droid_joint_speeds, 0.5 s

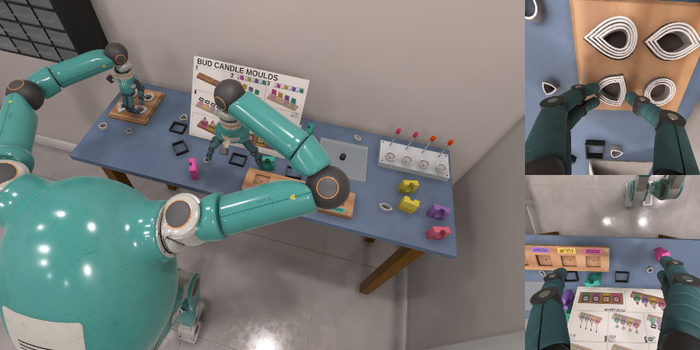R joints 130 103 -68 133 124 -100 -27, 333 -280 211, 0 0 -100, 0 100 0, 126, tips 0 -75 146, 12 74 147, -12 74 147. L joints 108 55 -69 74 -90 92 39, 622 194 47, 1 0 -100, 100 -7 1, 36, tips 0 27 145, 12 -26 147, -12 -26 146. Torso joints 367. Base. Camera -185 -442 929, 55 8 -83, 19 -98 3

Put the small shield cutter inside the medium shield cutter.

[0.00, 0.00, 0.00, 0.00, 0.00, 0.00, 0.00, 0.00, 0.000, 0.000, 0.000, 0.000, 0.000, 0.000, 0.000, 0.000, 0.000, 0.16, -0.14, 0.04, 0.02, 0.05, 0.14, -0.32, 0.68, 0.000, 0.002, -0.001, 0.000, 0.000, 0.000, 0.000, 0.000, 0.000, 0.000, 0.000, 0.000, 0.000]
